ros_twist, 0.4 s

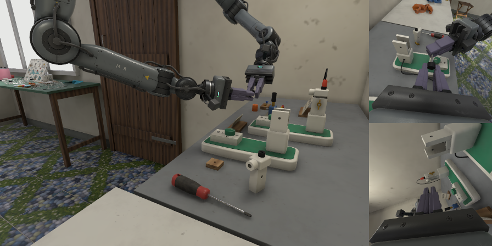R 363 73 984, 81 56 -15, -17 0 -98, 5. L 361 134 981, -2 -82 -57, -100 2 1, 18. Base. Camera 530 -627 1127, -48 82 -32, 87 50 -2

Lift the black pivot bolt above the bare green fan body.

right_twist: {linear: {x: 0.000, y: 0.000, z: 0.000}, angular: {x: 0.00, y: 0.00, z: -0.01}}
right_gripper: {position: 0.022}
left_twist: {linear: {x: 0.000, y: 0.000, z: 0.000}, angular: {x: 0.00, y: 0.00, z: 0.00}}
left_gripper: {position: 0.008}
cmd_vel: {linear: {x: 0.000, y: 0.000}, angular: {z: 0.000}}
